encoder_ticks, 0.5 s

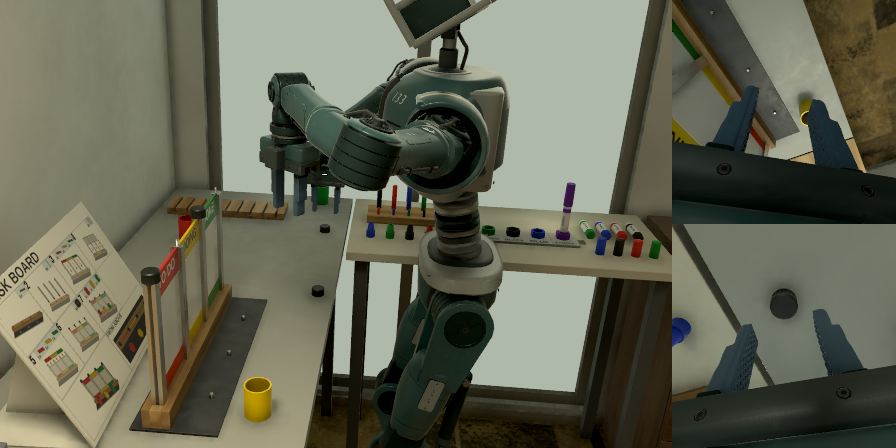R joints 93 88 -125 118 -107 62 -48, 304 -405 72, 0 0 -100, 99 -13 0, 50. L joints 118 68 -100 134 -72 95 -64, 312 248 319, 0 0 -100, -77 63 0, 44. Torso joints 483. Base. Camera 136 1433 763, 7 -93 -37, -100 -9 3
3101,3046,622,3394,830,2749,1506,50,3390,2827,908,3569,1231,3123,1317,44,483,0,0,2048

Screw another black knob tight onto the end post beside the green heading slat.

2981,2993,646,3335,795,2647,1541,41,3391,2826,908,3569,1232,3123,1318,44,483,0,0,2048
